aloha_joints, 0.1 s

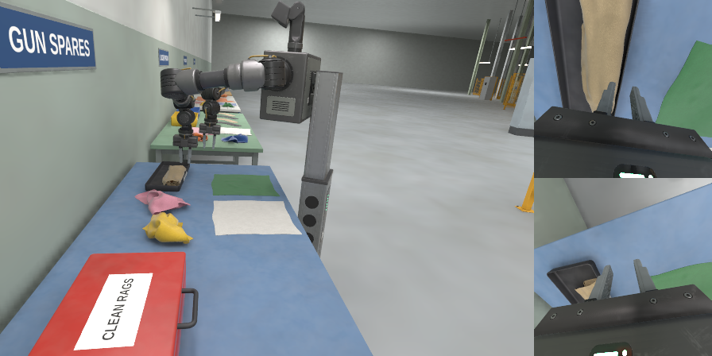R joints 86 16 -111 94 -66 -7 56, 509 -122 922, 3 4 -100, -93 -36 -4, 38. L joints 81 14 -108 88 -70 -9 95, 514 118 899, 3 1 -100, -93 -36 -3, 27. Torso joints 847. Base. Camera -291 1475 1351, 26 -91 -32, -95 -30 7
[1.421, 0.245, -1.878, 1.540, -1.223, -0.163, 1.661, 0.25, 1.504, 0.287, -1.939, 1.647, -1.146, -0.115, 0.978, 0.35, 0.847, 0.000, 0.000, 0.000]

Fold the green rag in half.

[1.476, 0.244, -1.906, 1.770, -1.236, -0.164, 1.802, 0.28, 1.506, 0.359, -1.939, 1.829, -1.195, -0.165, 1.166, 0.35, 0.846, 0.000, 0.000, 0.000]
